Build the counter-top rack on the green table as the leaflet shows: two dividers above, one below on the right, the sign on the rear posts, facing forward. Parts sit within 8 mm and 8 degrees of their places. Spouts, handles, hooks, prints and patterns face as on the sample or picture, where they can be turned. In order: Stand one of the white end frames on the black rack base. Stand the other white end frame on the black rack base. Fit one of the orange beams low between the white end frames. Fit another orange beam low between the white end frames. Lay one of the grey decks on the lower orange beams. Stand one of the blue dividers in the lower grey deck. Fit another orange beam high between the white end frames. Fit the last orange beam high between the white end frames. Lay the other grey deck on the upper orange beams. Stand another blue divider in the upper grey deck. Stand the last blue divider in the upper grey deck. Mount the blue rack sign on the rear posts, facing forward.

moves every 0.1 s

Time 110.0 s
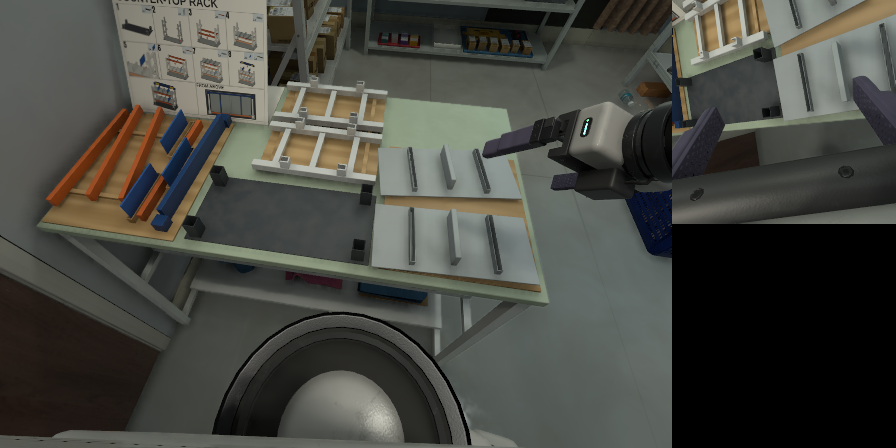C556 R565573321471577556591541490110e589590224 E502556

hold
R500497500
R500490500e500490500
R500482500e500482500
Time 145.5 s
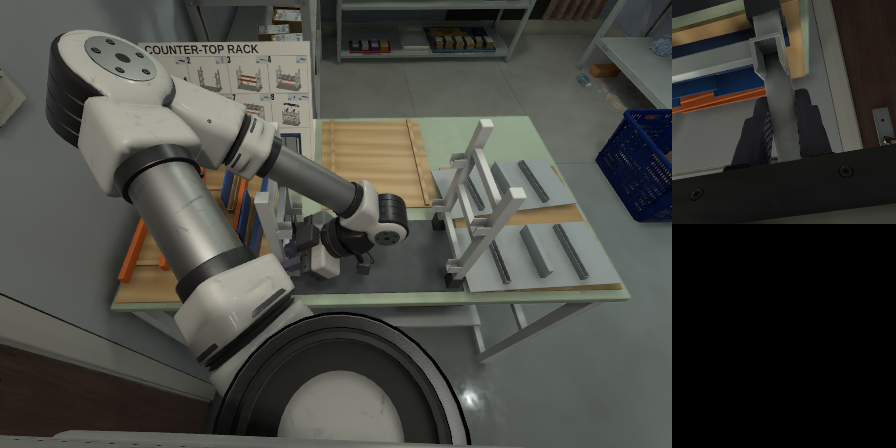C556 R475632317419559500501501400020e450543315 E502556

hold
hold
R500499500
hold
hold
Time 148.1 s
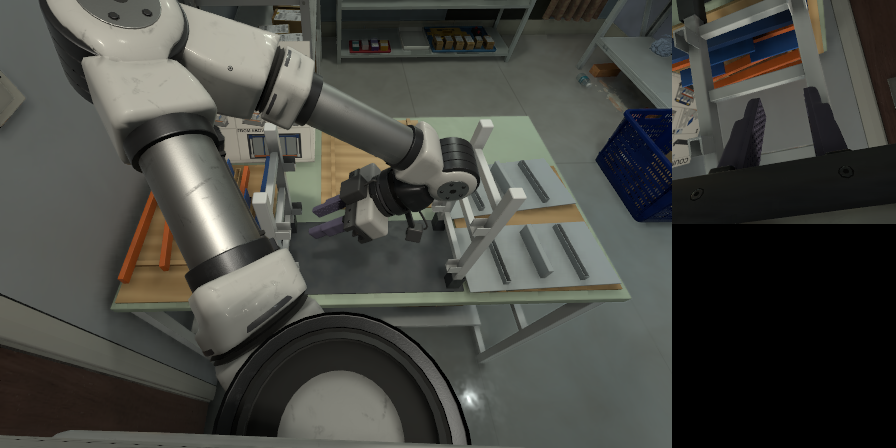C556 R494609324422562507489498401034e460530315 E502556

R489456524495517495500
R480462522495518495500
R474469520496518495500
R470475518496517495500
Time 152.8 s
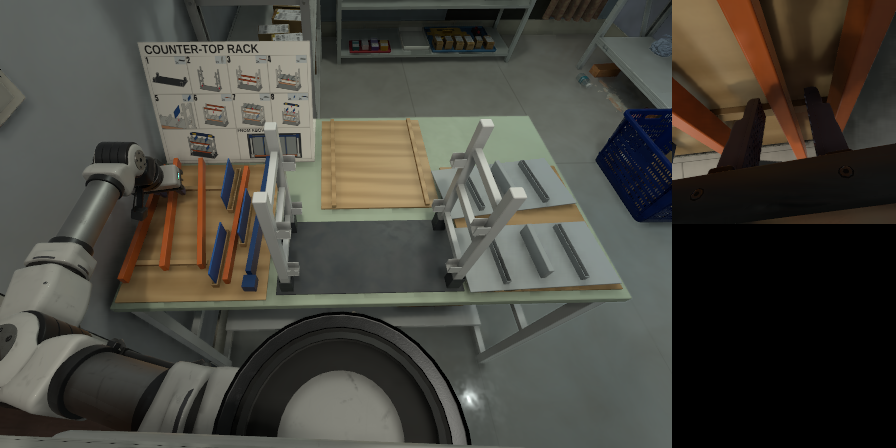C556 R400656380493591541402500483035e417592266 E502556

hold
hold
hold
hold
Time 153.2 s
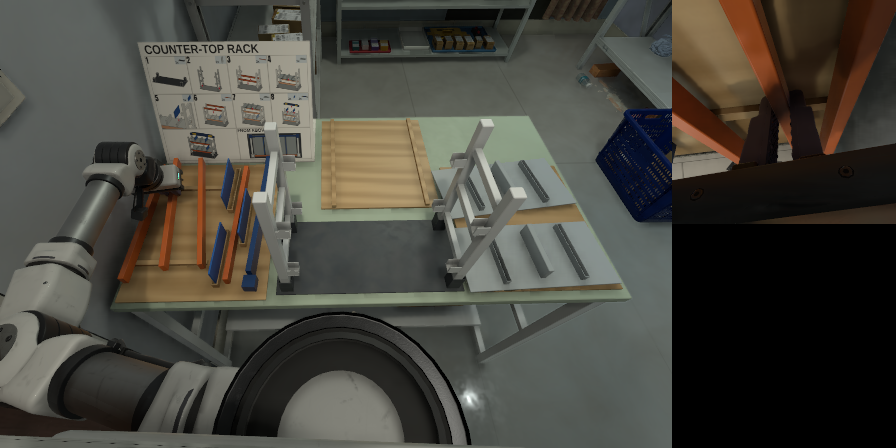C556 R400656380493591541402500483011e417592266 E502556

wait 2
R500497500
R500492500
R500488500
R500487500
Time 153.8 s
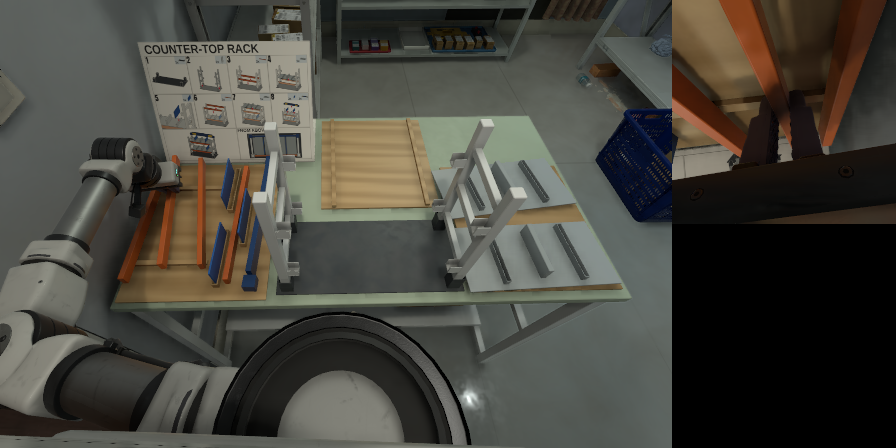C556 R400653380493591542402500483011e417591266 E502556

R501483500
R502473499500499500500
R504461499
R508451498500498500500
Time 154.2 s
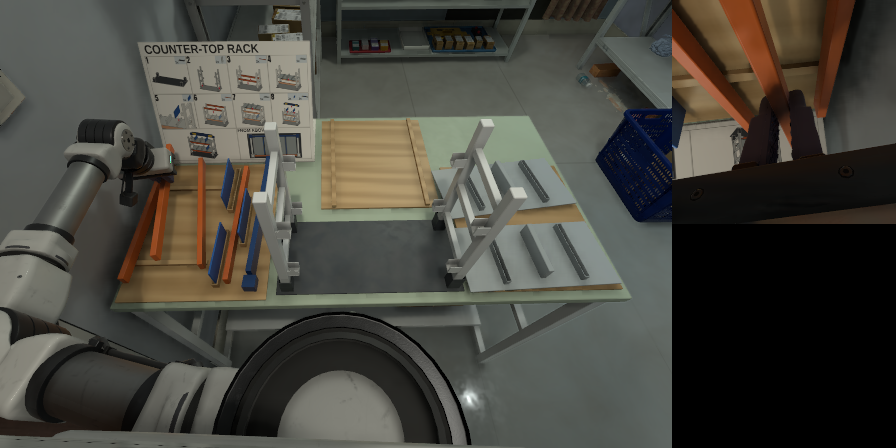C556 R400643380492590542402500482011e416586265 E502556

R512446498499496499500e497476497
R516444497499495499500
R519445497500494500500
R522446496500493500500
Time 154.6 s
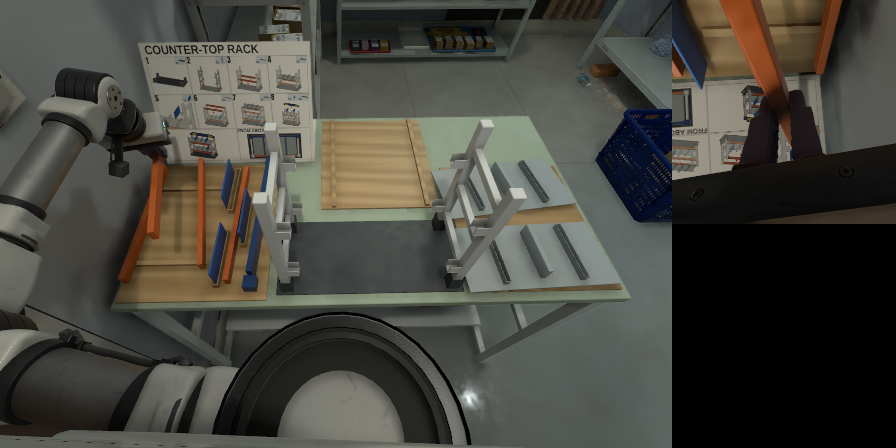C556 R406621379490591541403500475011e415575264 E502556

R525448496500492500500
R527449497499491500500
R530451497499490500500
R532452497500488500500
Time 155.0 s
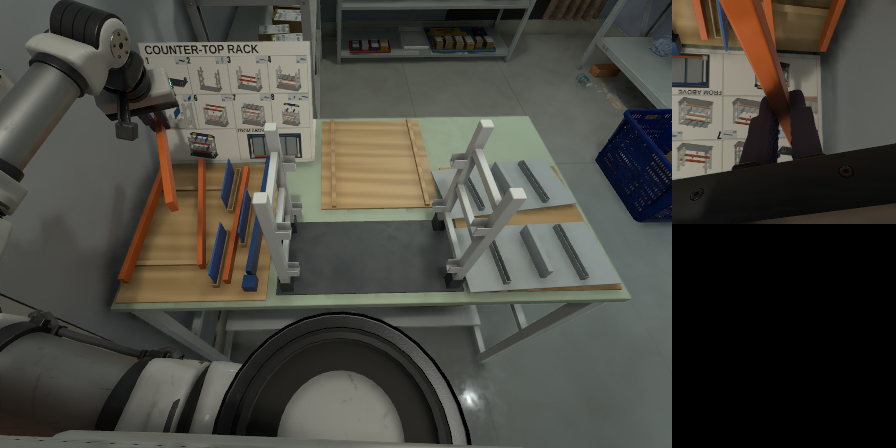C556 R417601377484591539407500463011e415562266 E502556

R535455497500487499500
R537457497500485499500
R541462498500483500500
R544466498500482500500e514472522
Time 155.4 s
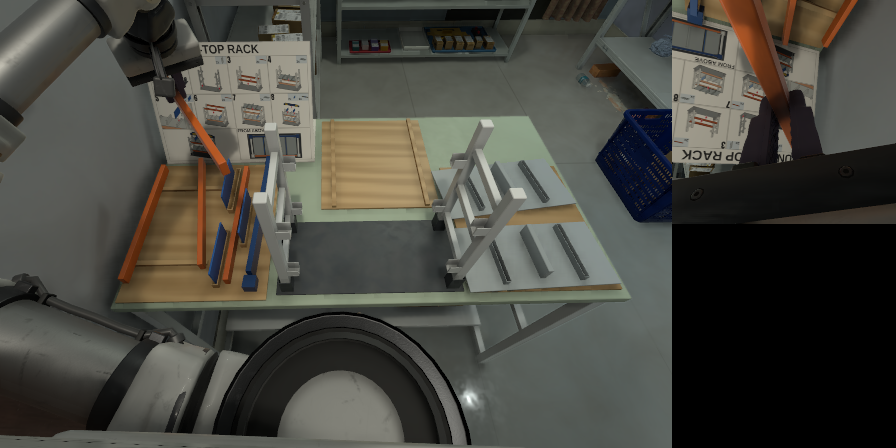C556 R434581376475591534419500441011e419549271 E502556

R546474498499481500500
R546481498499480500500
R546490498500480500500
R546497498500480500500
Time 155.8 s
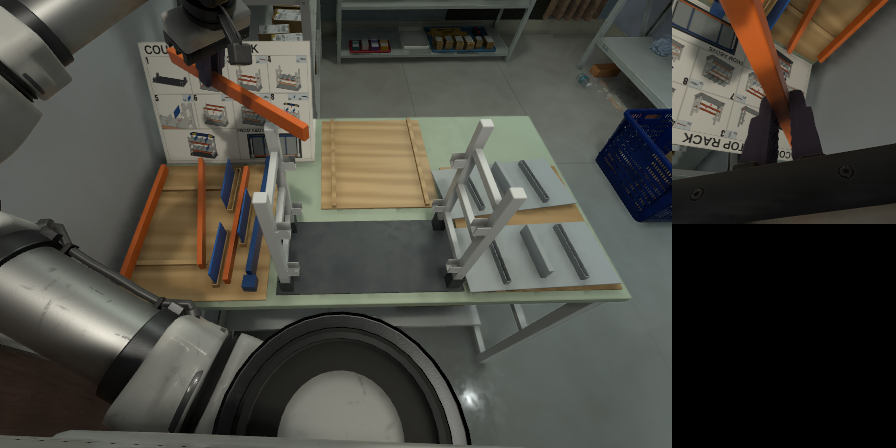C556 R450575375468591527435500424011e426539281 E502556

R546505498500480499500
R548512497500480499500
R548521496500481500500
R548527496500481500500
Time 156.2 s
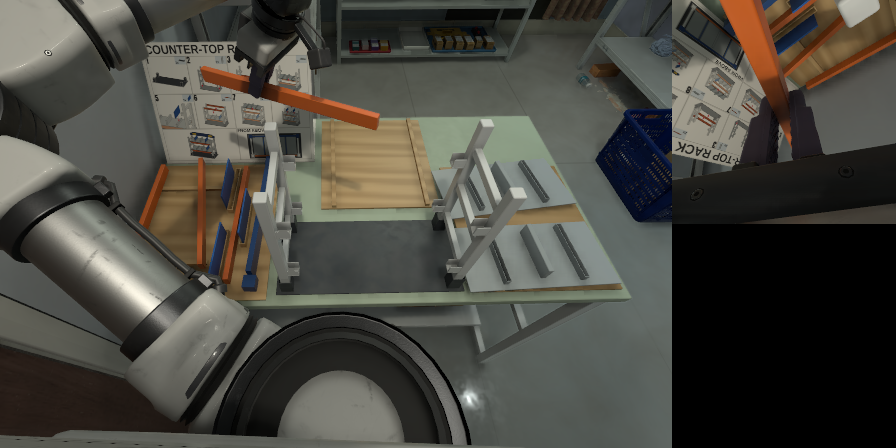C556 R469579374461591517459500409011e435535294 E502556

R546533495500482499500
R544537494500484499500e519515533
R540540493500486499500
R538542492500487500500
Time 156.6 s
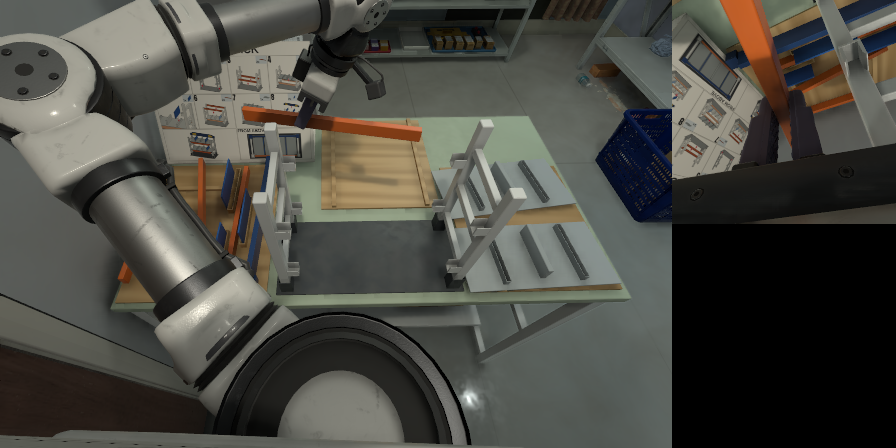C556 R487594371458591508481500402011e443540307 E502556

R535544491500489500500
R534546490500491499500
R530548489500492499500e516515519
R526549488500493499500e517511517
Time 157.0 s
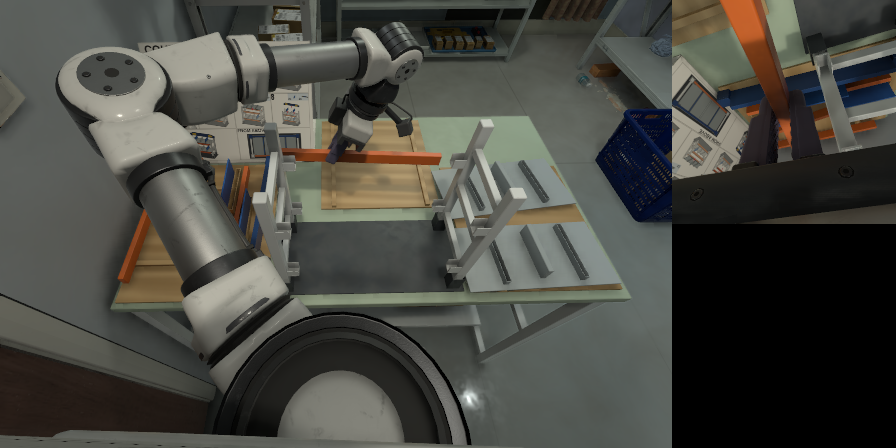C556 R501613367457590502495499400011e451547317 E502556

R521547487500495499500e514512514
R515543487500497499500
R509534489
R504522493
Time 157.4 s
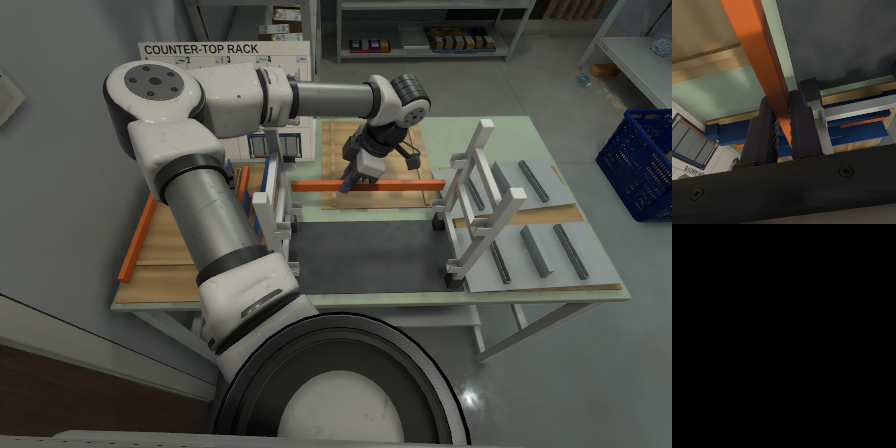C556 R508631362458591499501500400011e455553322 E502556

R502511496
R500504498
R500501499
hold
hold
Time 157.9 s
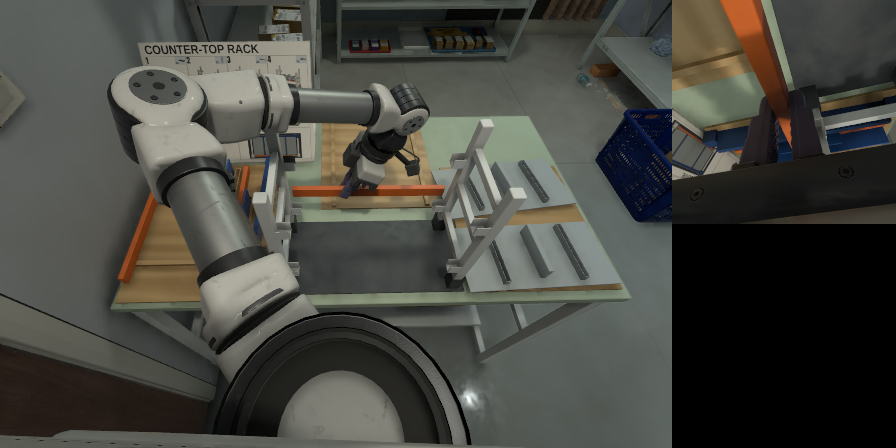C556 R508633361458591499500500400011e455554322 E502556

hold
R500499498
R500498497500499500500
R500498495
R500499495
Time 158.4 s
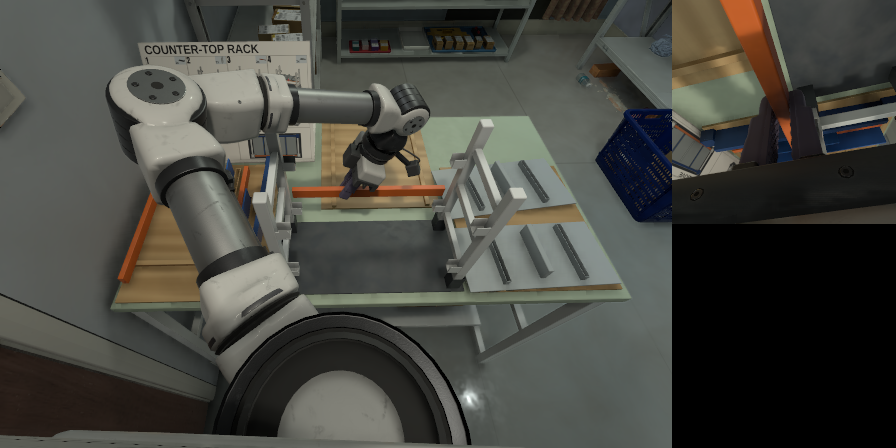C556 R508633360458591499501500400011e455554322 E502556

R500499494
R501499494
R501499494
R500500494
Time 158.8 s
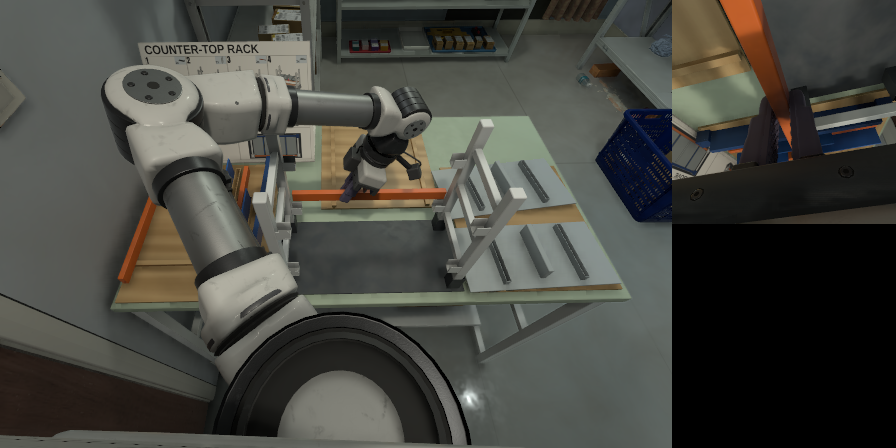C556 R508633358458591499501500400011e454554321 E502556

R500500494
R500501495
R500503496
R500504497
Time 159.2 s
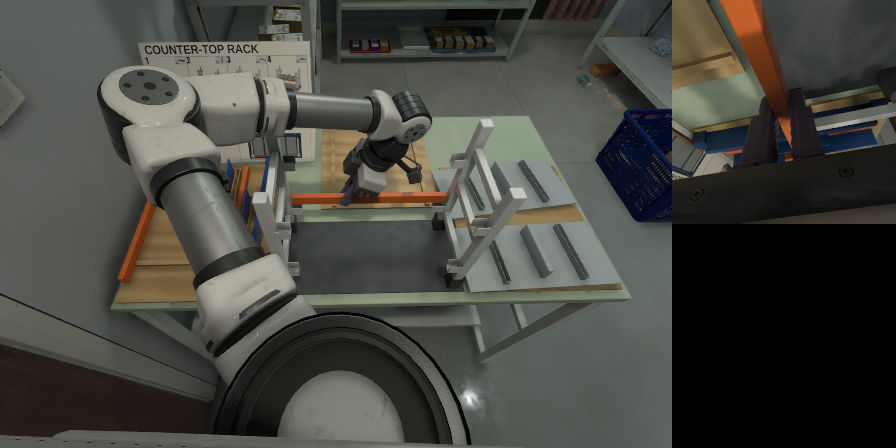C556 R508633356458591499501500400011e453554321 E502556

R501505498
R501505499
R500506500
R500505500
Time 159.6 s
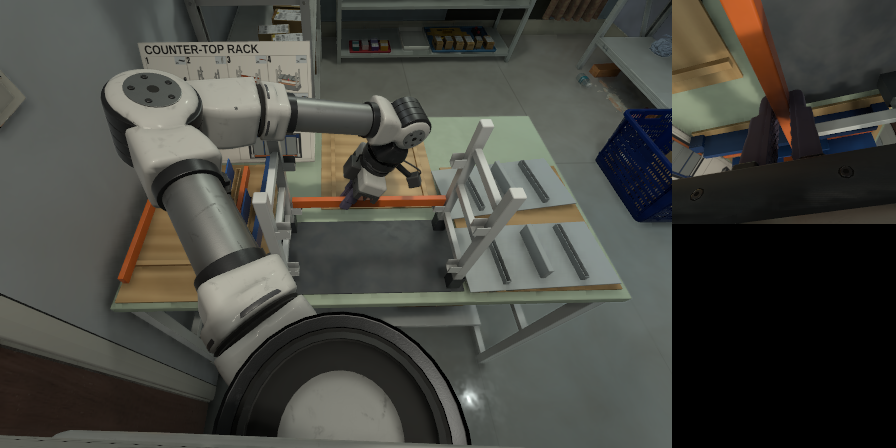C556 R508635355457591499501500400011e453555321 E502556

R500505500
R500505500
R500506500
R500505500
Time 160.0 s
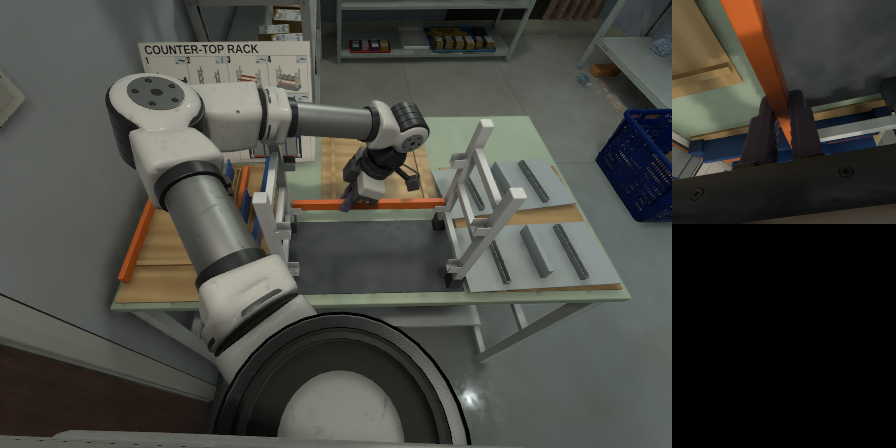C556 R508638355458591499501500400011e454556322 E502556

R500505500
R500504500
hold
hold
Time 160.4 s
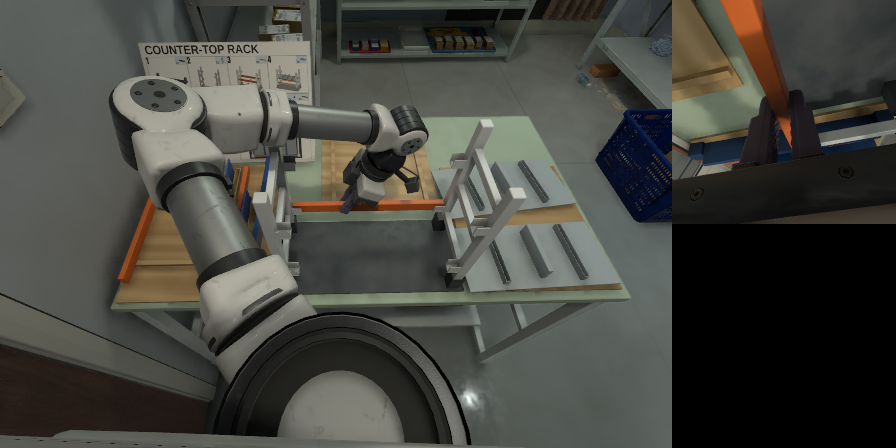C556 R508639355458591499501500400011e454557322 E502556

R500500500
hold
hold
hold
R500500500500500500513
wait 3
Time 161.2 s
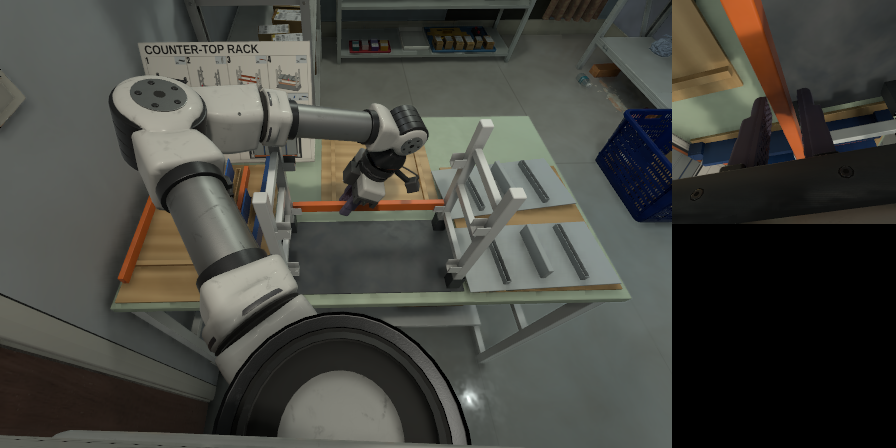C556 R508639355458591499501500400024e454557322 E502556

R500498500
R502494500
R503487500
R505481500
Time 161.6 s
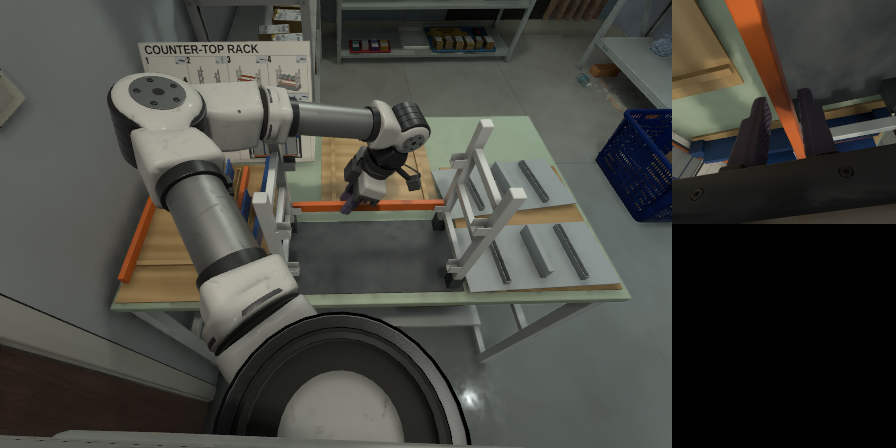C556 R509637355458591499501500400024e454555322 E502556

R504475501500499499510
R504467503501497498500
R499461509503494497500
R492459516506490495500
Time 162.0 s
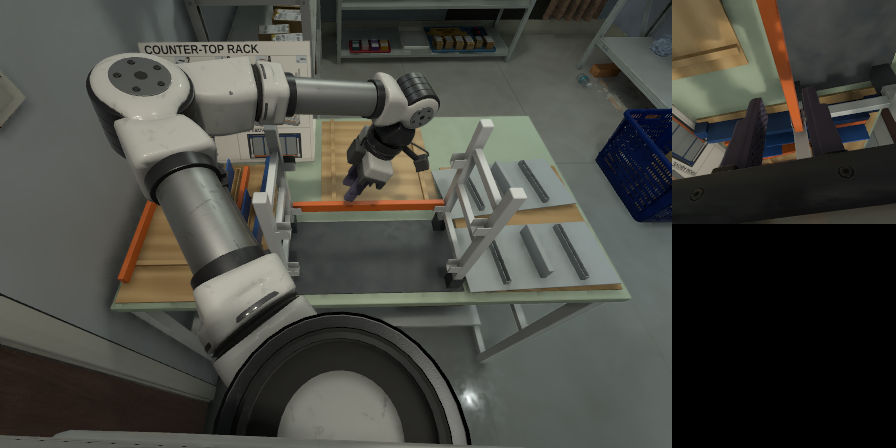C556 R510626356459591499504501400031e453549319 E502556

R483462523508487493500
R477468527509485492500
R474475530509485492500
R472480531508485492500
